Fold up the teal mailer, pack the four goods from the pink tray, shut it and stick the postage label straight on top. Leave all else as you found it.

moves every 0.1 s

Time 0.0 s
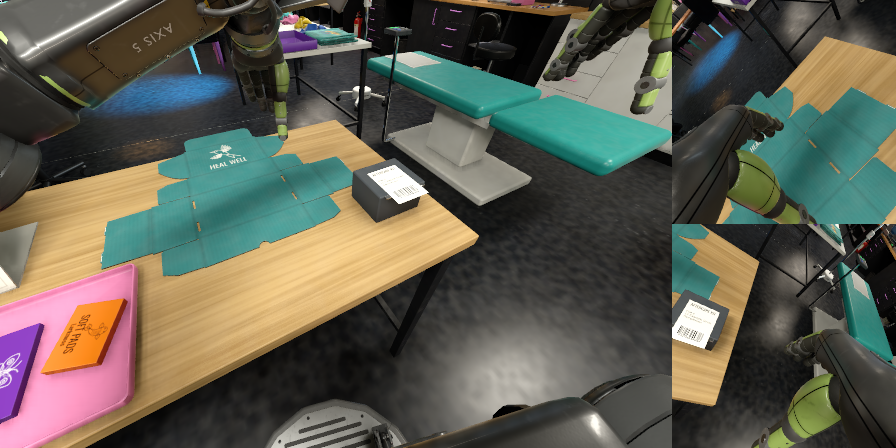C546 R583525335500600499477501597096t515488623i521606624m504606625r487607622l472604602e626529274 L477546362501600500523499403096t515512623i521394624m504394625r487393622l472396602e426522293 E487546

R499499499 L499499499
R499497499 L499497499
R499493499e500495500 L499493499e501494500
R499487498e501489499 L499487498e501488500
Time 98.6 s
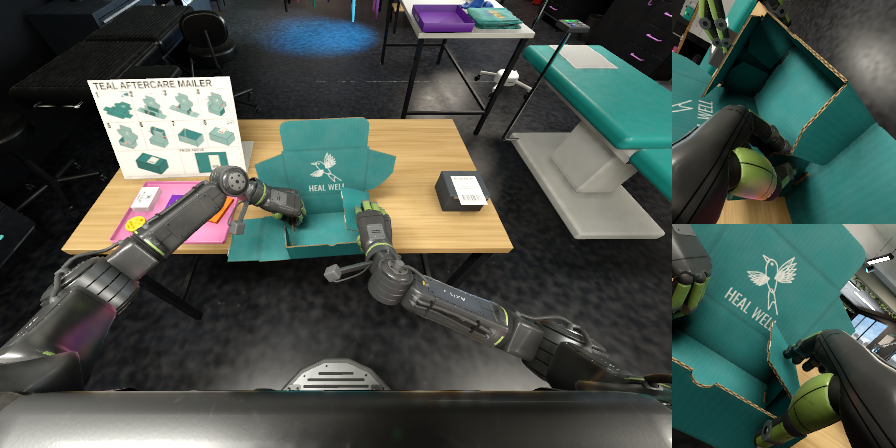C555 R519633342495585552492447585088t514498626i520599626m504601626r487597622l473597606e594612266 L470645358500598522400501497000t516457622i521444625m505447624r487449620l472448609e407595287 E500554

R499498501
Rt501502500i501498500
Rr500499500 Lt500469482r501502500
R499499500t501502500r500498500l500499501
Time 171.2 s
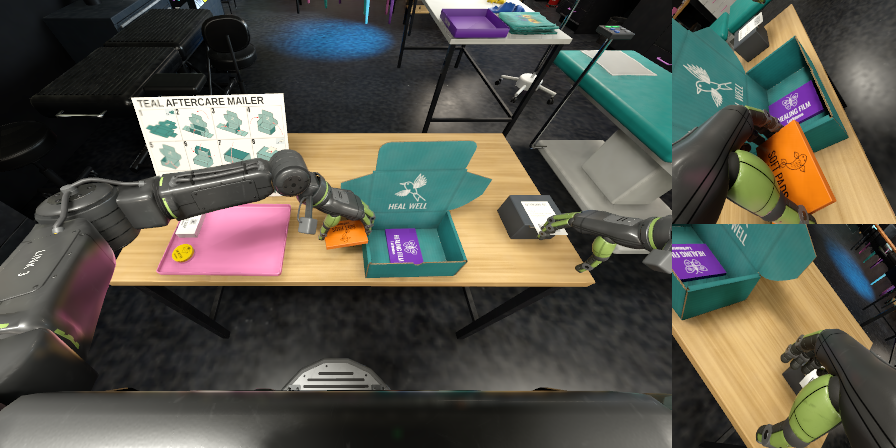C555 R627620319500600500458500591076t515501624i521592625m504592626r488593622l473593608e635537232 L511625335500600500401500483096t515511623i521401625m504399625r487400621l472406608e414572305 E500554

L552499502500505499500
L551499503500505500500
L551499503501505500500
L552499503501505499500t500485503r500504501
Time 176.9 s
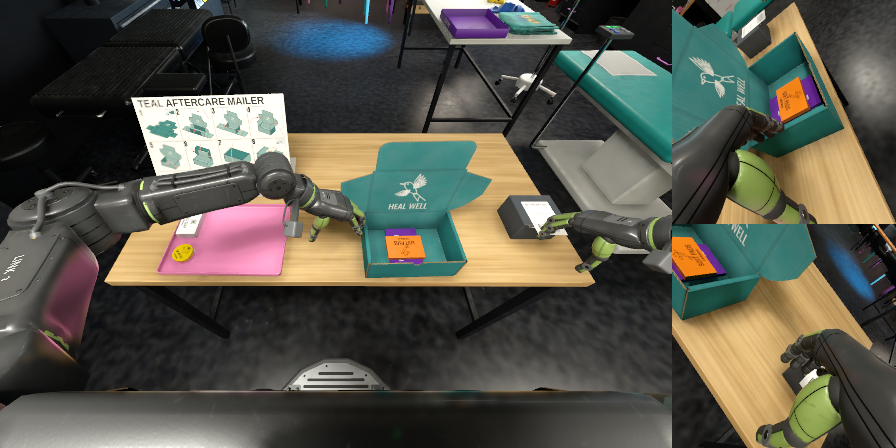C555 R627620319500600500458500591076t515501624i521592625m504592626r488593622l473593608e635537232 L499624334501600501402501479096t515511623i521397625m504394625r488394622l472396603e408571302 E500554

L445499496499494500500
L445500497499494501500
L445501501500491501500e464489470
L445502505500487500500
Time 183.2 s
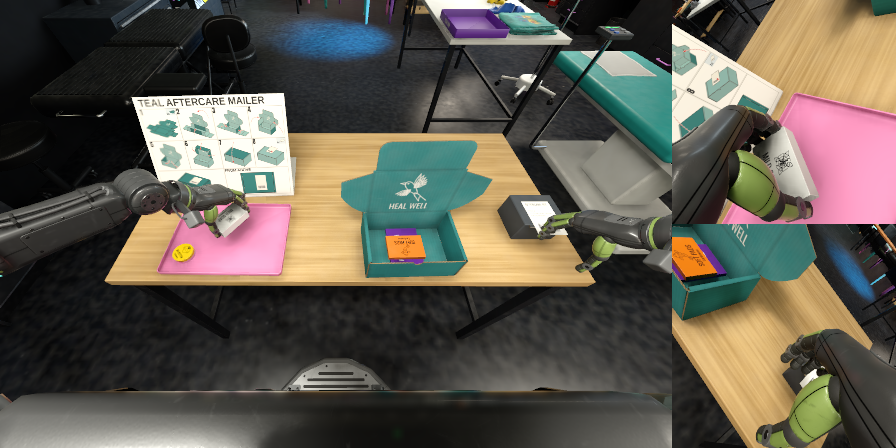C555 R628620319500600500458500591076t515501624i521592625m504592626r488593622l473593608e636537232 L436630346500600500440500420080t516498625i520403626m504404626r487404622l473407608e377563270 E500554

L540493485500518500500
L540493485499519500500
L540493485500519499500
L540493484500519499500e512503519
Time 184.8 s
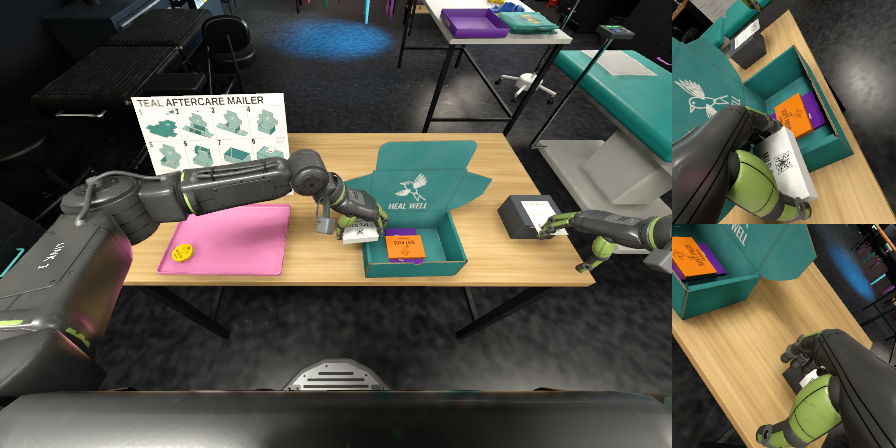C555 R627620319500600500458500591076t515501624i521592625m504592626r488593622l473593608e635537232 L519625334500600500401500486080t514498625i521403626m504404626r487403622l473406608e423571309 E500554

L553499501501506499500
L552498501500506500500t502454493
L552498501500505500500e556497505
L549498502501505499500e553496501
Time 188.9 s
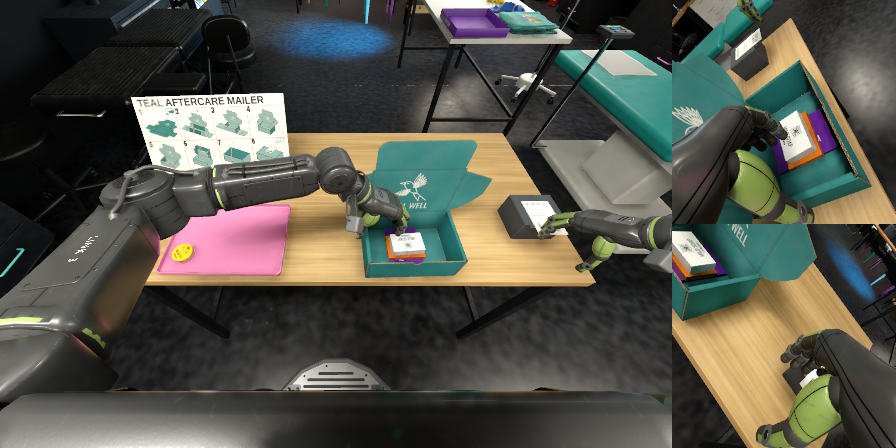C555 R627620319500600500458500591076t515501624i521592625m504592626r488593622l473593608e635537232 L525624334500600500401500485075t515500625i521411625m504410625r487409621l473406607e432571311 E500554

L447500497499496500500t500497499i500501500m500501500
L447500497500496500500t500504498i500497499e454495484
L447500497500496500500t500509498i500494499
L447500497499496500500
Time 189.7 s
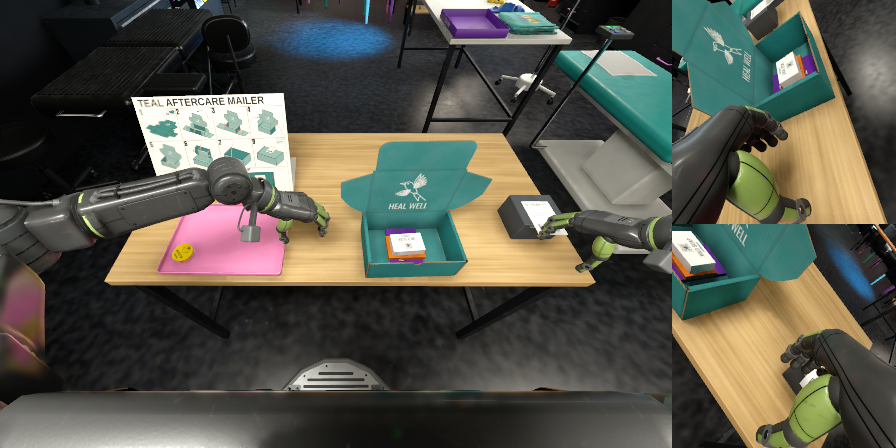C555 R628620319500600500458500591076t515501624i521592625m504592626r488593622l473593608e636537232 L480624333500600501404500471071t515496624i521410625m504410625r487410621l473408608e394568292 E500554

L448503499499489500500e468489468
L449504500499486500500
L450505500500484500500
L450505500500482500500
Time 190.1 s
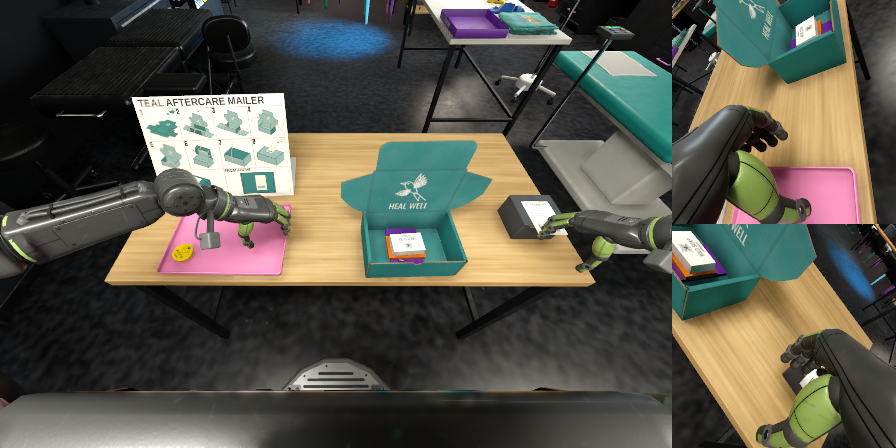C555 R628620319500600500458500591076t515501624i521592625m504592626r488593622l473593608e636537232 L458626333500600500413500451071t515496624i521410625m504410625r487410621l473408608e381564277 E500554

L451506501500482500500
L452506502500482500500
L451505502500482500500
L451505501500482500500
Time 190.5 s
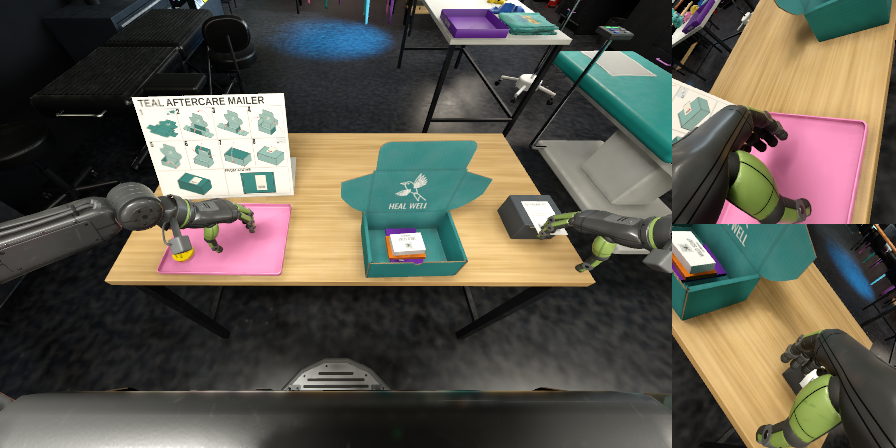C554 R628620319500600500458500591076t515501624i521592625m504592626r488593622l473593608e636537232 L438629334500600500430500429071t515496624i521410625m504410625r487410621l473408608e374561264 E500554

L451506501500482500500
L451506502500482500500
L451506501500482500500
L451505501500482501500
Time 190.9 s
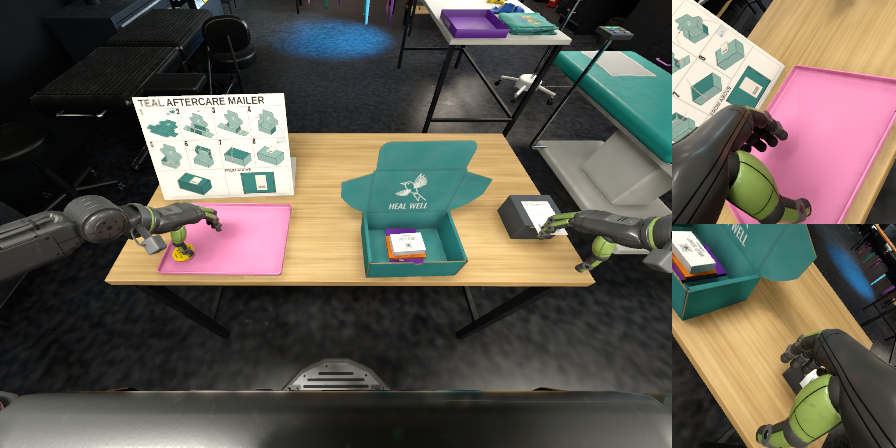C554 R628620319500600500458500591076t515501624i521592625m504592626r488593622l473593608e636537232 L417632335500600500451500413071t515496624i521410625m504410625r487410621l473408608e370557253 E500554

L451505501500482501500
L451505502500482500500
L462505501500486500500
L481502500500493500500
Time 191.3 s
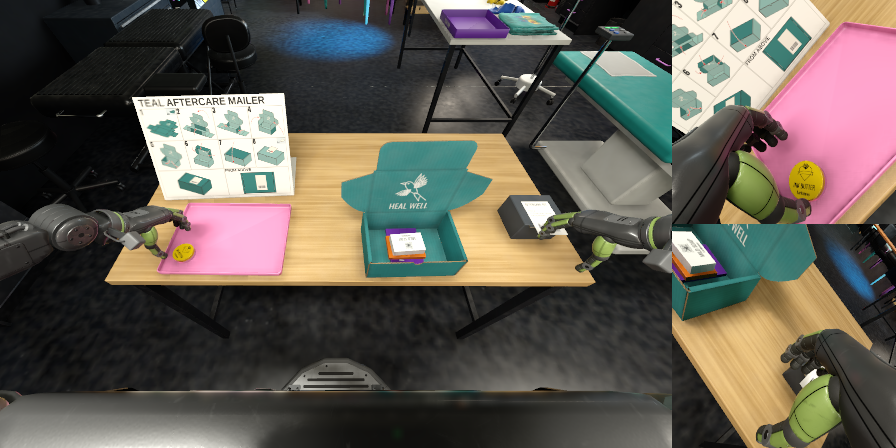C554 R628620319500600500458500591076t515501624i521592625m504592626r488593622l473593608e636537232 L399634335500600500472500404071t515496624i521410625m504410625r487410621l473408608e369554248 E500554

hold
hold
hold
hold
hold
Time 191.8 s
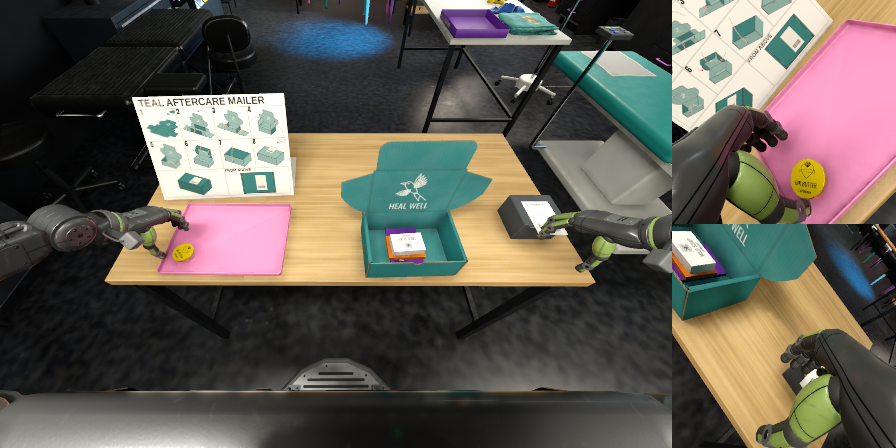C554 R628620319500600500458500591076t515501624i521592625m504592626r488593622l473593608e636537232 L399634335500600500473500404071t515496624i521410625m504410625r487410621l473408608e369554248 E500554

L501499500
hold
hold
hold
L499520499i500499500r500499500
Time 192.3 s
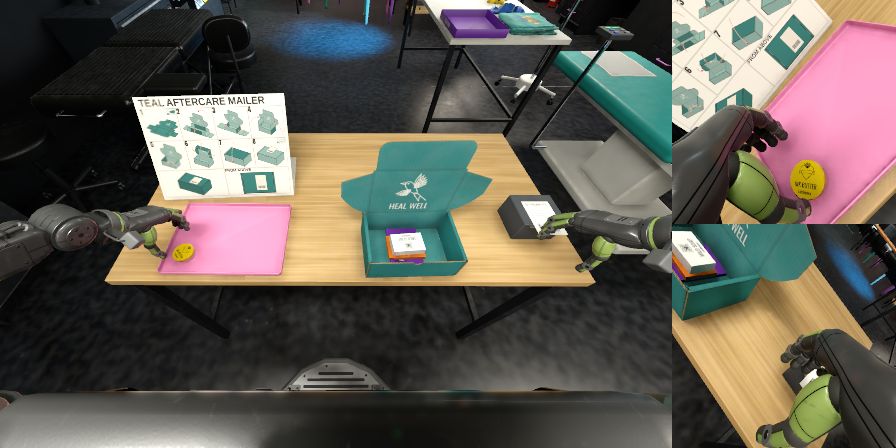C554 R628620319500600500458500591076t515501624i521592625m504592626r488593622l473593608e636537232 L399634335500600500472500404071t515496624i521410625m504410625r487410621l473408608e369554248 E500554

L498538499
L499536499
L499523499e503508511
L499517499
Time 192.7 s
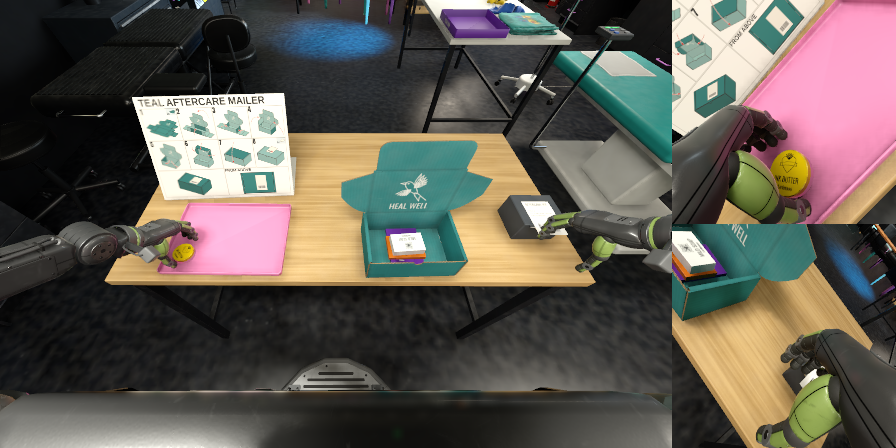C555 R628620319500600500458500591076t515501624i521592625m504592626r488593622l473593608e636537232 L399648335500600500472500404072t515496624i521410625m504410625r487409621l473408608e371559252 E500554

L499514499
L500509498
L500502499
Lt500500501m500499501
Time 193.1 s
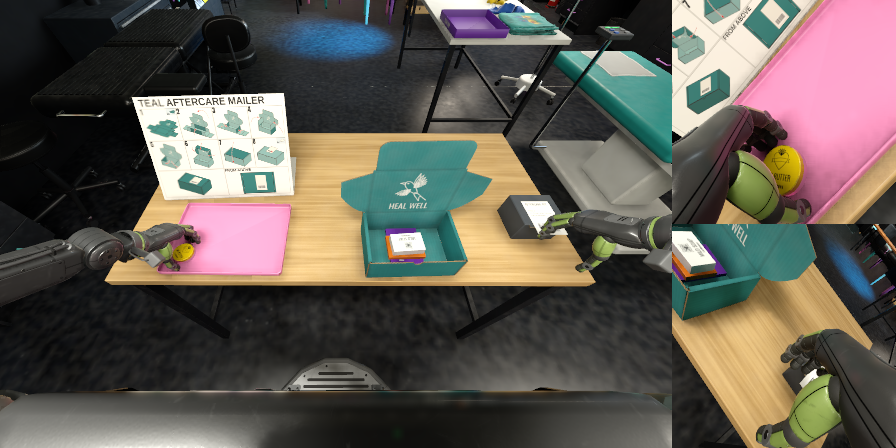C554 R628620320500600500458500591076t515501624i521592625m504592626r488593622l473593608e636537232 L398651336500600500472500404072t515497624i521410625m504410625r487409621l473408608e371560254 E500554

Lt500492501i500507500m500506501r500506500l500507501
Lt500486500i500513500m500512500r500512500l500515501
Lt500488500i500513500m500512500r500512500l500514501
Lt500489500i500512500m500512500r500512500l500511500
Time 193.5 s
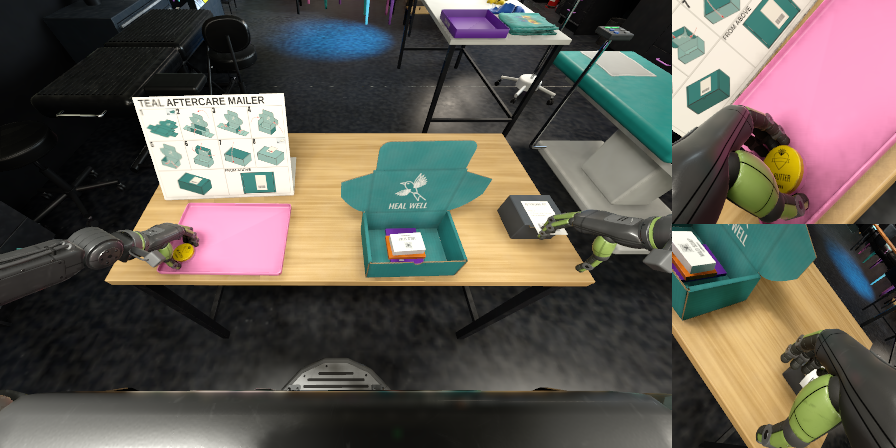C554 R628620320500600500458500591076t515501624i521592625m504592626r488593622l473593608e636537233 L398651336500600500472500404054t515490624i521421625m504420625r487419621l473422609e371560254 E500554

Lt500489500i500505500m500506500r500507500l500504500
Lt500501500i500504500m500499500r500505500l500503500
Lt501492499i500503499m500502499r500504500l500502500
Lt502474495i499512497m500507498
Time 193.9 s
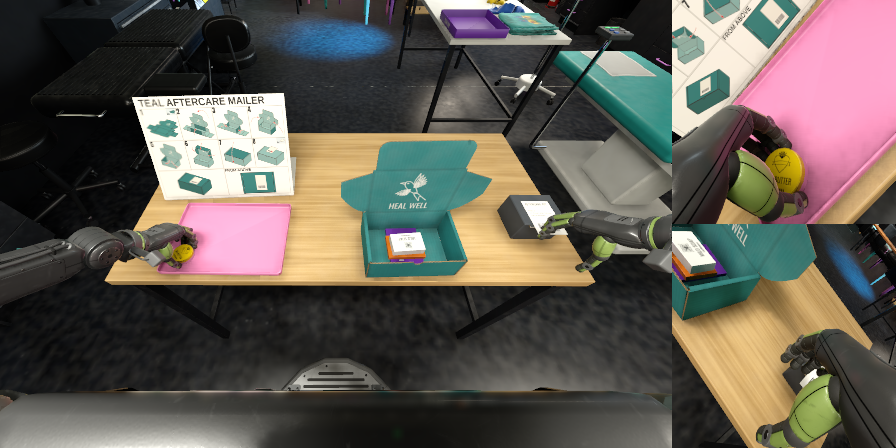C554 R628620320500600500458500591076t515501624i521592625m504592626r488593622l473593608e636537232 L399651336500600500472500404049t515489624i521427625m504423625r487428621l473427609e371560254 E500554

Lt504457488i499520495m501512497
Lt504455485i499520494m501513496r501507498
Lt504455485i499524493m501517496l500502500
Li499525493m501518496l500504500
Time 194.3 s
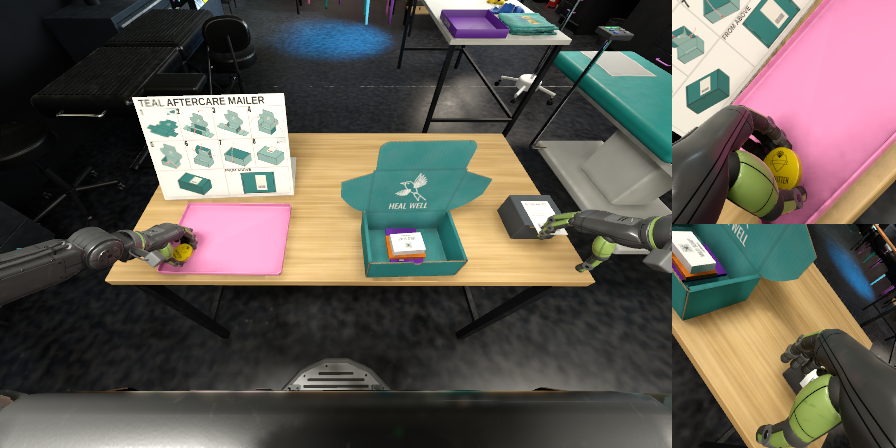C554 R628620320500600500458500591076t515501624i521592625m504592626r488593622l473593608e636537233 L398651336500600500472500404042t516484624i521429625m504424625r487429621l473428609e371560254 E500554

L499501499t503456485i499524493
Lt502458486i499522493m500516496r501506499
Lt501462489i500519495m500514497r501505499
L499501497t500466491i500516496m500512497
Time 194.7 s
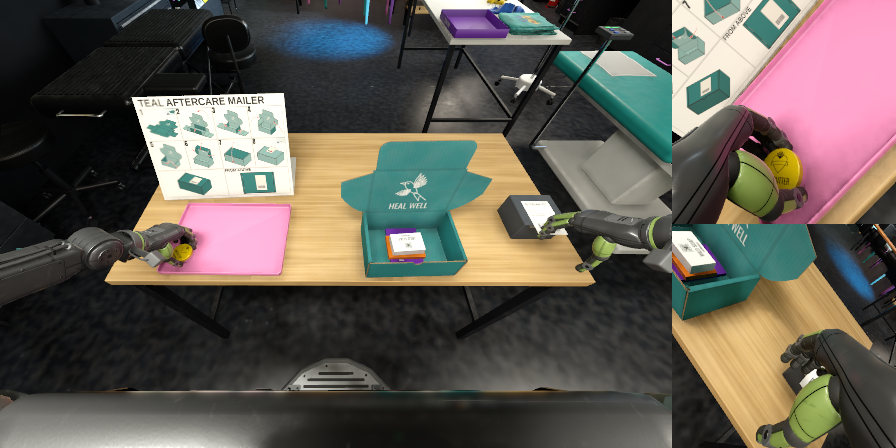C554 R628620320500600500458500591076t515501624i521592625m504592626r488593622l473593608e636537232 L398651336500600500472500404042t516485624i521430625m504425625r487429621l473432609e371560254 E500554

Lt500469492i499515496
Lt499472494i499513497m501511497r501504499
Lt499474495i499512497
Lt499475495
Lt498476495i499511497m501510498
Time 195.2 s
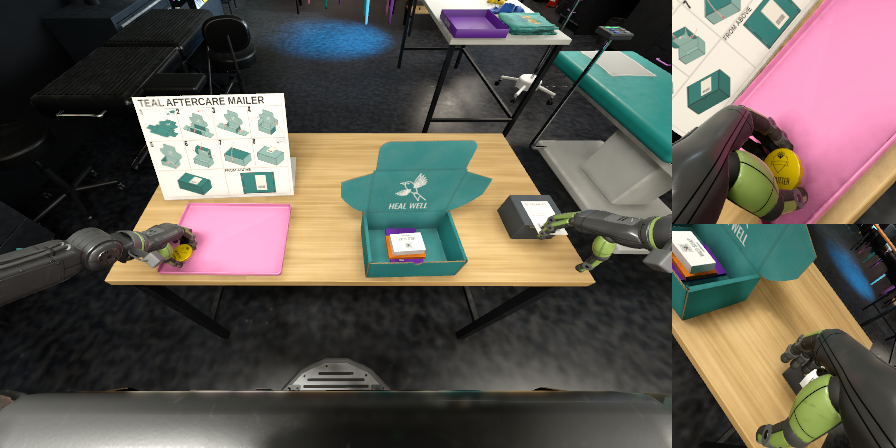C554 R628620319500600500458500591076t515501624i521592625m504592626r488593622l473593608e636537232 L398651335500600500472500404043t516485624i522430625m504425625r487429621l473432609e371560254 E500554

Lt499472494i499513496m500511497
Lt499468492i499515496m500512497
L499500497t500464490i499517495m500513496r501505499
L499491497t500463490
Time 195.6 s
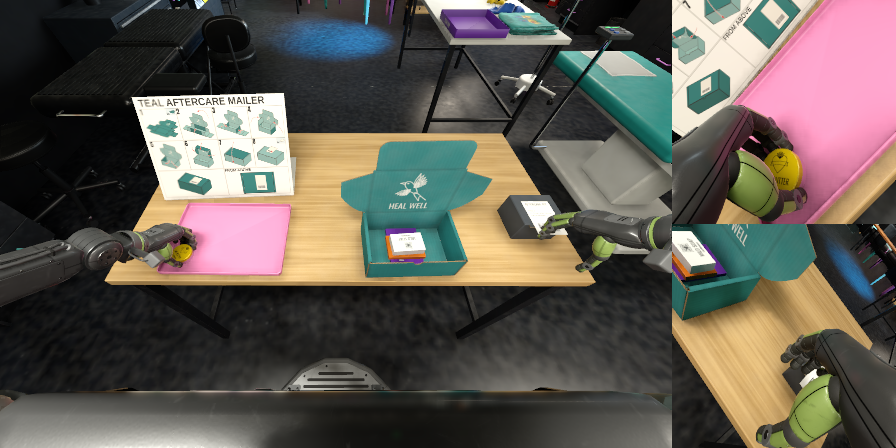C554 R628620319500600500458500591076t515501624i521592625m504592626r488593622l473593608e636537232 L398651335500600500472500404042t515485624i522431625m503425625r487429621l473432609e371560254 E500554

L500479498
L505463500500502500500t499471493i499513496m501511497r501505499
L513455499500505500500t499476495i499510497m501510497r501504499
L529465498500511500500t499475495
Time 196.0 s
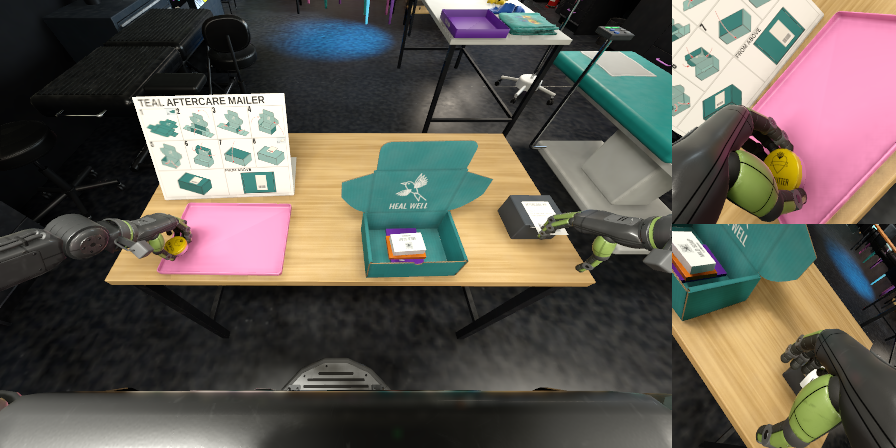C554 R628620319500600500458500591076t515501624i521592625m504592626r488593622l473593608e636537232 L401638335500600500469500405043t515486624i522431625m504425625r487429622l473432609e370555249 E500554

L544481498500516500500t500472494i498512497m501511497r501505499
L551490498500519500500t500474495i498511498r501504499
L551491498500519500500t500475495i499510498m500510498
L551491498500519500500
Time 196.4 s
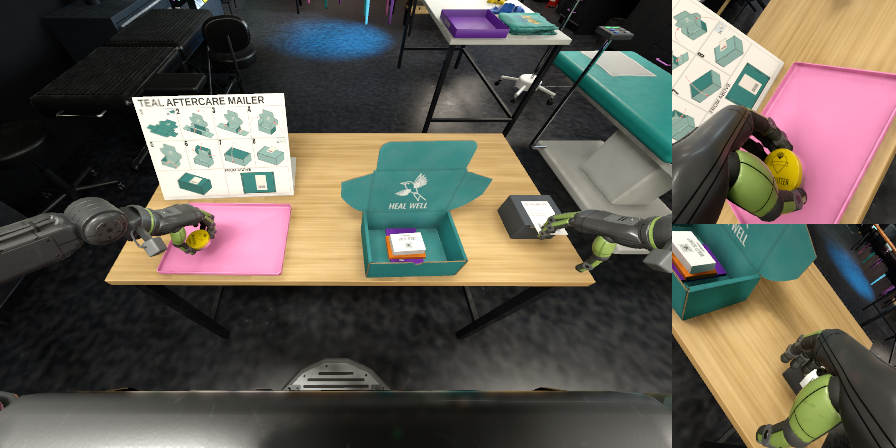C554 R628620319500600500458500591076t515501624i521592625m504592626r488593622l473593608e636537232 L418632334500600500449500414043t515486624i521430625m504425625r487429622l473432609e371557254 E500554

L551492498500519500500i499511497e507506525
L550492497500519500500
L550491498500519500500
L551492497500519499500
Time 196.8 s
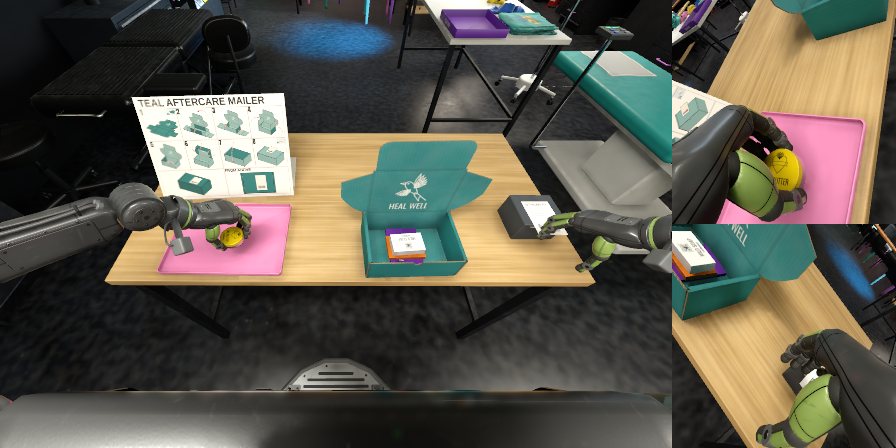C554 R628620319500600500458500591076t515501624i521592625m504592626r488593622l473593608e636537232 L443629333499600500424499435043t515486624i521430625m504425626r487429622l473432609e375561266 E500554

L551492497500519499500
L550492497500518500500
L550491497500518500500
L552492498500517500500e528506538
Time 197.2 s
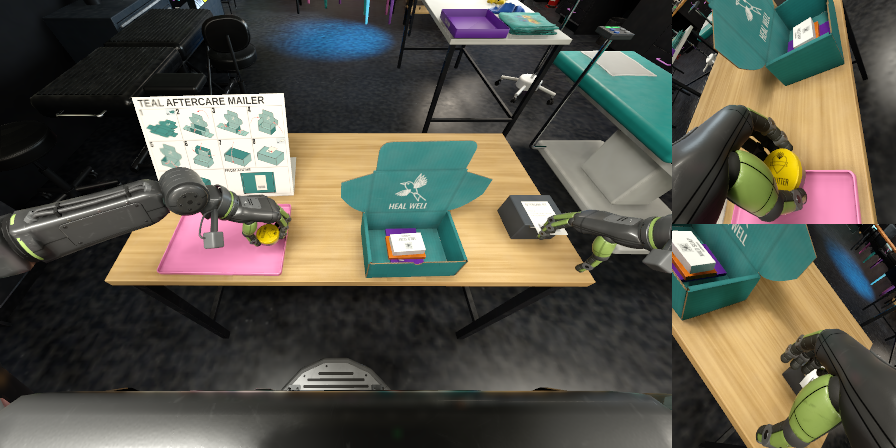C555 R628620319500600500458500591076t515501624i521592625m504592626r488593622l473593608e636537232 L466626333500600500409500458043t515486624i521430625m504425626r487429622l473432609e383565281 E500554

L553494499500515499500e532506538
L553496500500511499500e536507536
L553498501500508500500e538508533
L554499502501506500500t500473494i499512497m501511497e541507531
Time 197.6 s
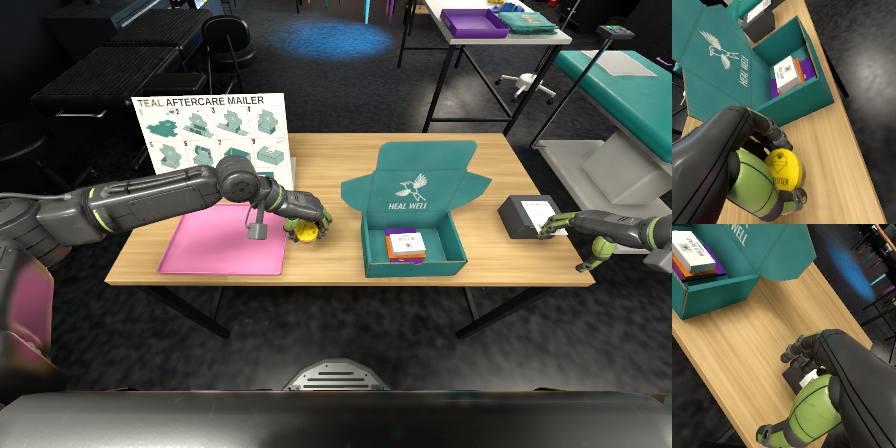C555 R628620319500600500458500591076t515501624i521592625m504592626r488593622l473593608e636537232 L489624333500600499403500475043t515486624i521430625m504425626r487429622l473432609e398568296 E500554

L554500502501505500500t500469493i499514497m501512497r501505499e544506529
L553499502501505499500t501466491i499516495m501513496e545505525
L553499502500506499500t501464490r501506499
L553499502500506500500t501465491
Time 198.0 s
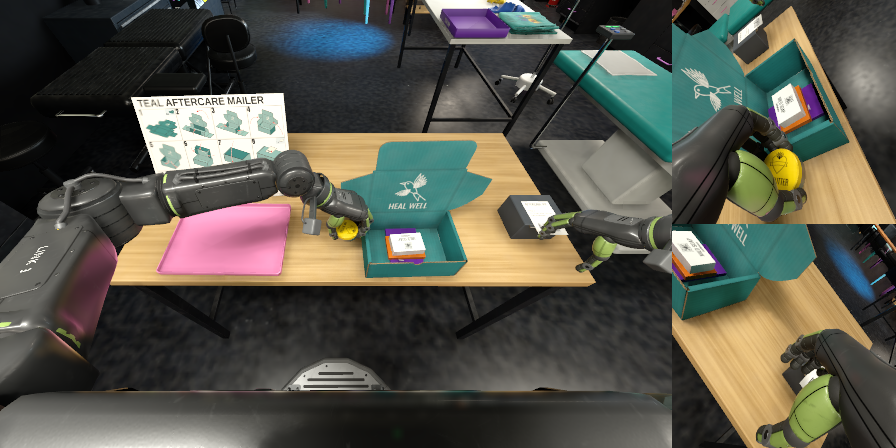C555 R627620319500600500458500591076t515501624i521592625m504592626r488593622l473593608e635537232 L510625334500600500402500482042t515485624i521431625m504425626r488428622l473432609e418571307 E500554

L553499502501505500500
L553498502501505499500
L553498502501505499500t501467492i500514496
L553499502501505499500e557498505
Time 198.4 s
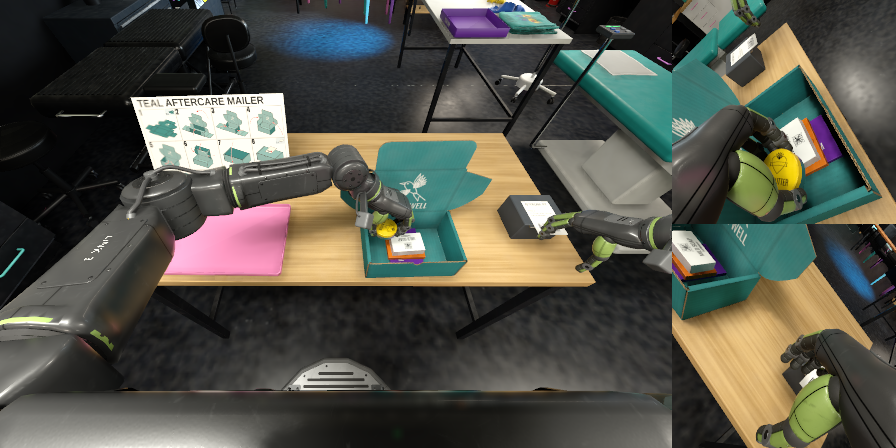C555 R627620319500600500458500591076t515501624i521592625m504592626r488593622l473593608e635537232 L536625336500600499400500492042t515485624i521431625m504425625r488429622l473432609e441572312 E500554

L550499502501505499500t500469493m500512497
L530499501501503500500i499513497
L509499499t500470493
Lt500473494i499511497m501511497r500505499
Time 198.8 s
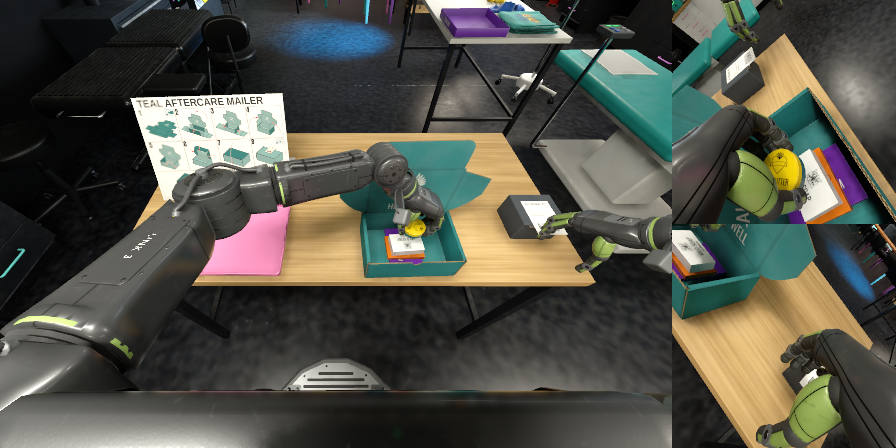C555 R627620319500600500458500591076t515501624i521592625m504592626r488593622l473593608e634537232 L550625336499600500400499497042t515485624i522431625m504425626r488429622l473432609e455571312 E500554

Lt499479496i499508498m501509497r500504499
Lt499480497
Lt499479497
L500508500t500477496i499509498
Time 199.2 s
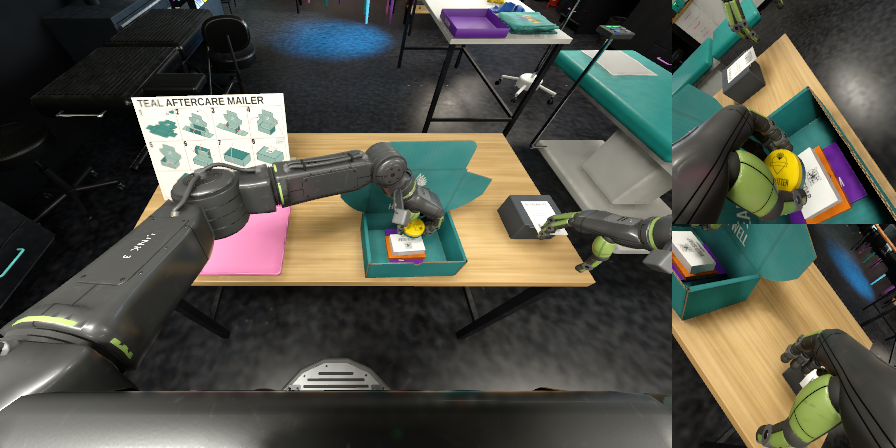C555 R627620319500600500458500591076t515501624i521592625m504592626r488593622l473593608e635537232 L550625337500600500400500496043t515486624i521431625m504425625r487429622l473432609e456571312 E500554

L501523502t500474495i499510498m500509498r501504499
L500530502i499510497
L500526500t500473494i499511497m500510497
L500518499
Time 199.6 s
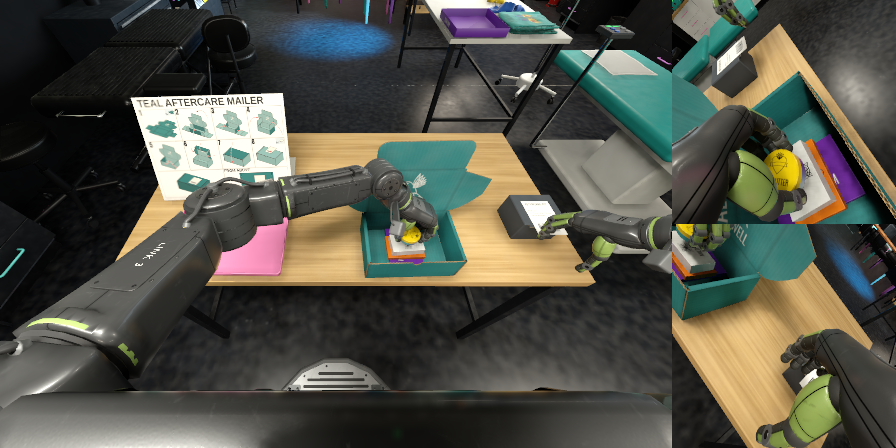C555 R627620319500600500458500591076t515501624i521592625m504592626r488593622l473593608e635537232 L550636337500600500400500496043t515486624i521431625m504425625r487429622l473432609e458577310 E500554

L499514499
L498509499t500486498i500505499m501505499r500502500
Lt500501500i501500500m501500500r500501500
Lt500502500i500498500m500498500r500498500l500498500
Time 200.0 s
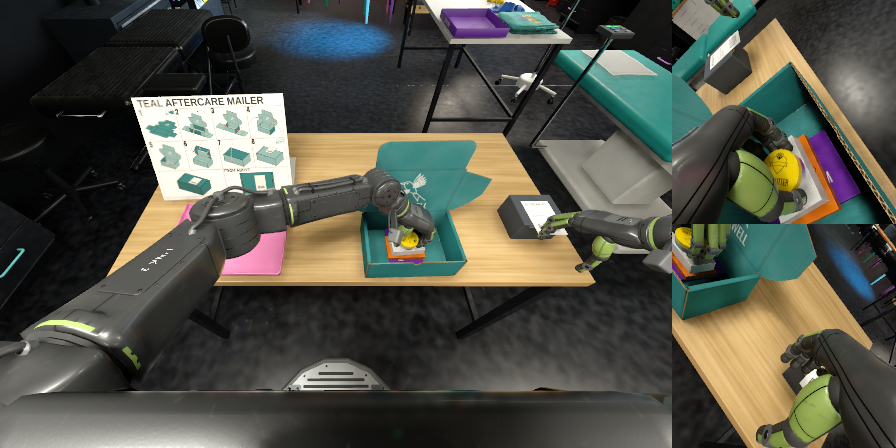C555 R627620319500600500458500591076t515501624i521592625m504592626r488593622l473593608e635537232 L550641337500600500400500496045t515487624i521430625m504425626r487428622l473432609e459580309 E500554

L499499499t500504500i500496500m500496500r500496500l500495500
Lt500508500i499485500m499490500r500488500l500484500
Lt500510500i500483500m500487500r500485500l500483500
Lt500504500i500488500m500488500
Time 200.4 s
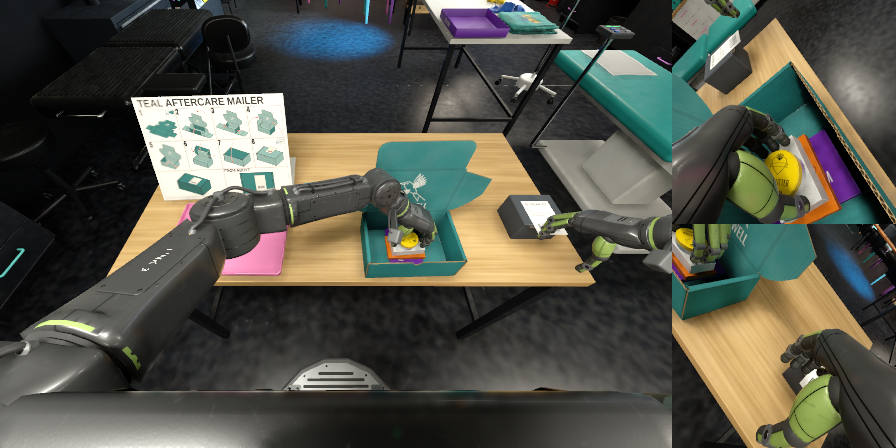C555 R627620319500600500458500591076t515501624i521592625m504592626r488593622l473593608e635537232 L550641337500600500400500496060t515493624i521420626m504418626r487420622l472420610e459580309 E500554

Lm501492499
Lt500498500m500497499
Lm500502500l500499500
Lm500503501
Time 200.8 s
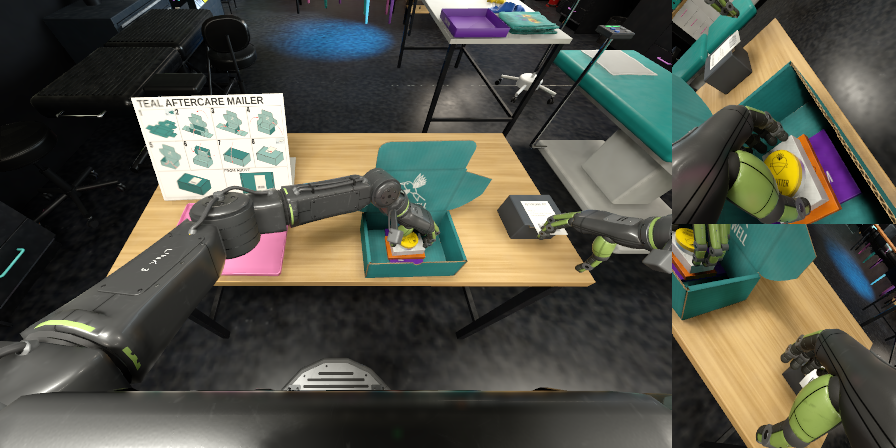C555 R627620319500600500458500591076t515501624i521592625m504592626r488593622l473593608e635537232 L550641337500600500400500496070t515495624i521412625m504409625r487412622l473412609e459580309 E500554

Lm500503501l500498500
Lm500502500l500498499
hold
hold
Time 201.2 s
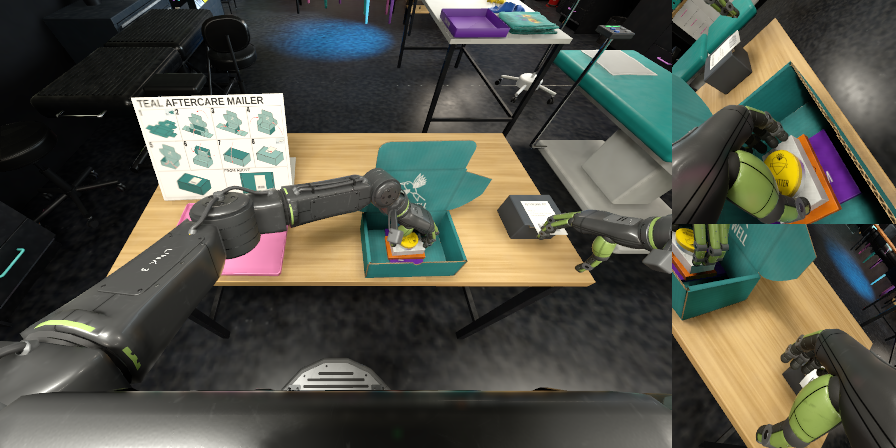C555 R627620319500600500458500591076t515501624i521592625m504592626r488593622l473593608e635537232 L550641337500600500400500496068t515495624i521412625m504412625r487412622l473412610e459580309 E500554

hold
hold
L498498499
hold
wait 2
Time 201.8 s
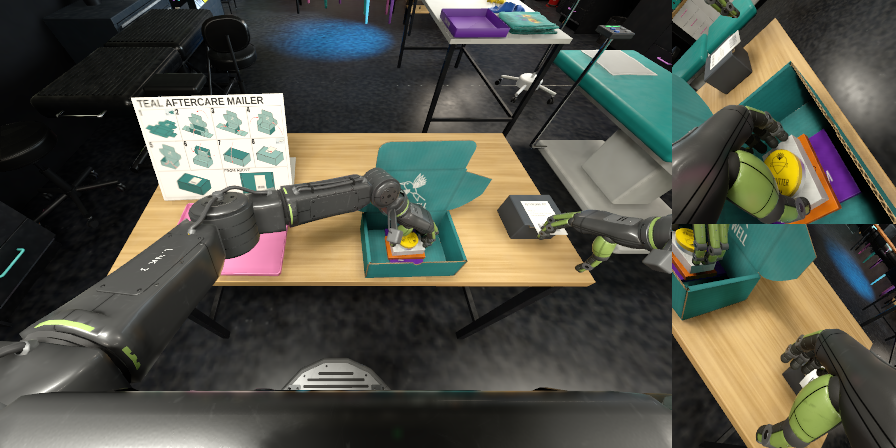C555 R627620319500600500458500591076t515501624i521592625m504592626r488593622l473593608e635537232 L550641337500600500400500496068t515495624i521412625m504412625r487412622l473413610e458580309 E500554

L499488498
L498475496t500506500i500494500m500494500r500494500l499493498e496485507
L494462493500498500500t500517499i500485500m500482500r500482500l499483492
L488458489500495500500t501521495i500475493m500477496r501476495l499477488
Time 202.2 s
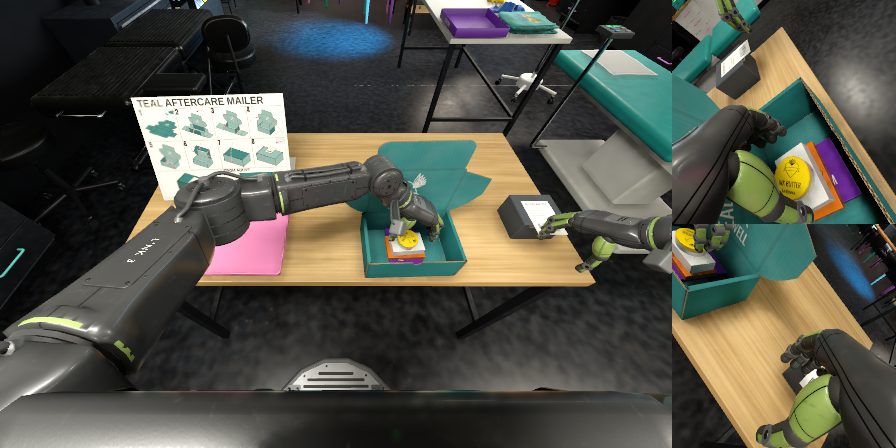C555 R627620319500600500458500591076t515501624i521592625m504592626r488593622l473593608e635537232 L549629336500600500400500494093t515507624i521399626m504399626r487398622l473403606e455574311 E500554

L476468487500490500500t500518493m500481494r501481494
L465483487499485500500t500510495
L460493487499482500500l499496497
L459495487500481500500t500502499i500499500
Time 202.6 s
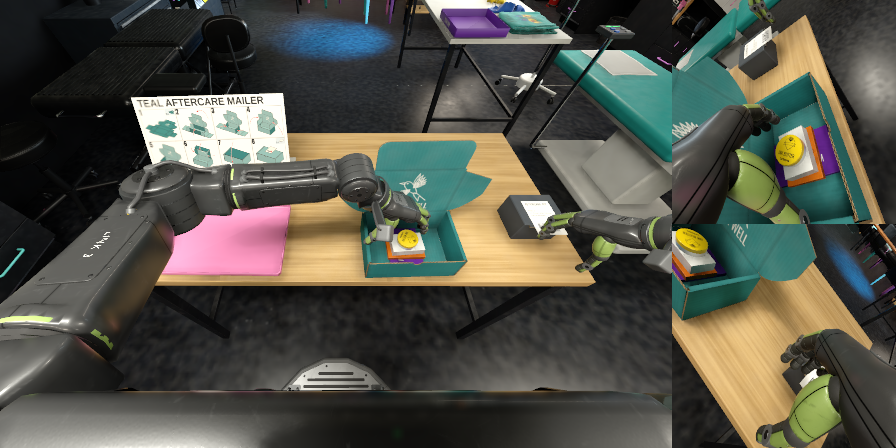C555 R627620319500600500458500591076t515501624i521592625m504592626r488593622l473593608e635537232 L535622330500600501404500472096t515521619i521386619m504385620r488384616l472389597e439570313 E500554

L459495488500482500500
L458496490499482500500t500500499l500499499e463500491
L454498495499482500500e461499488
L450500500499482500500e460500485
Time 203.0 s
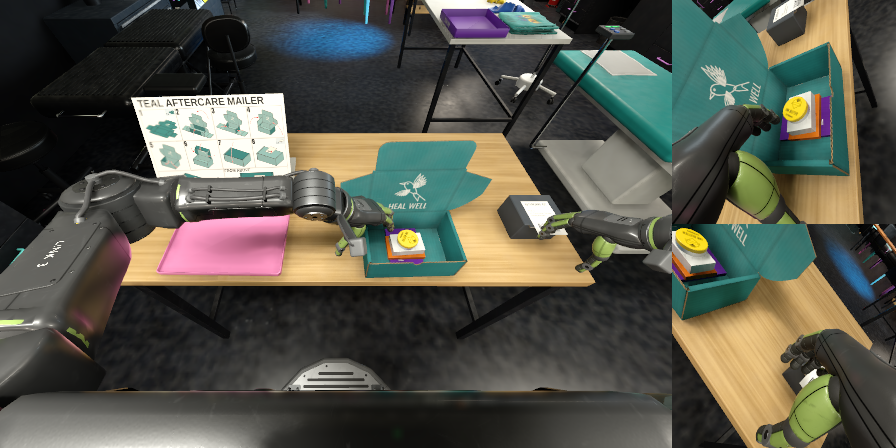C555 R627620319500600500458500591076t515501624i521592625m504592626r488593622l473593608e635537232 L516621328500600500415500447096t515521618i521385619m504385620r488384616l472390598e421570309 E500554

L448502505499483500500
L447503508500484500500
L447504509500485501500
L447504509499485501500
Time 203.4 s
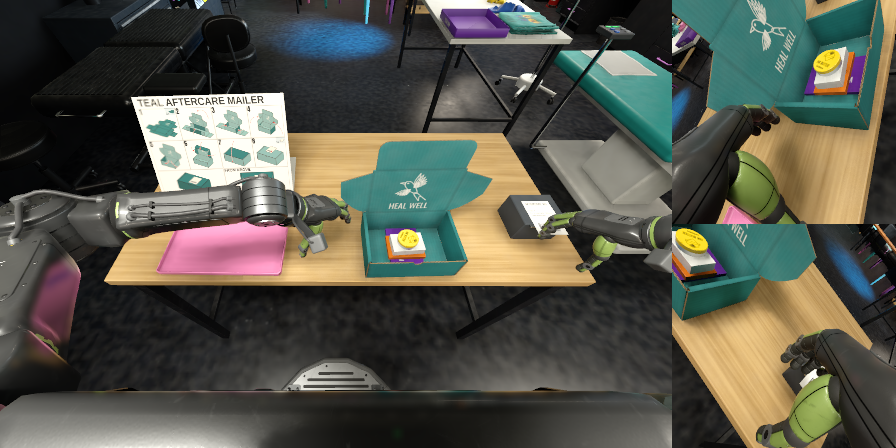C555 R628620319500600500458500591076t515501624i521592625m504592626r488593622l473593608e635537232 L493622331500600500430500428096t515521618i521385619m504385620r488384616l472390598e403570299 E500554

L448504509500485500500e466494474
L448504509500485500500
L447505508500487500500
L448506508500489500500
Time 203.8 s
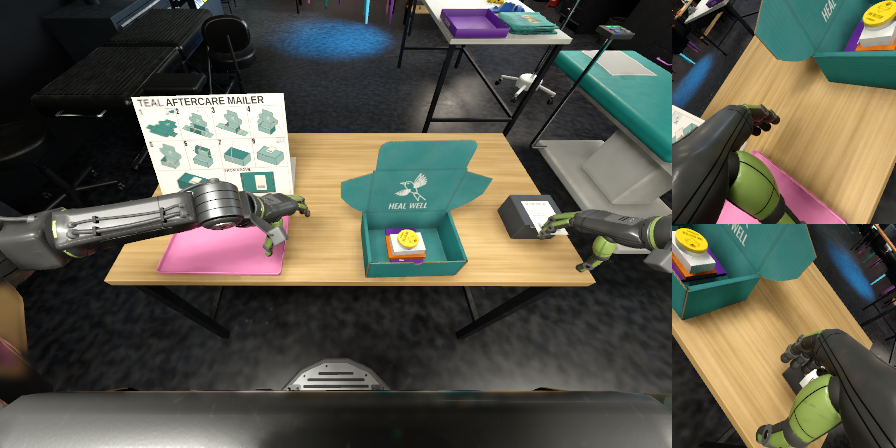C555 R628620319500600500458500591076t515501624i521592625m504592626r488593622l473593608e636537232 L471625335500600500447500415096t515521618i521385619m504385620r488384616l472390598e389568287 E500554

L448508508500490500500
L448509507500490500500
L447508507500490500500
L448508507500491500500e484489474
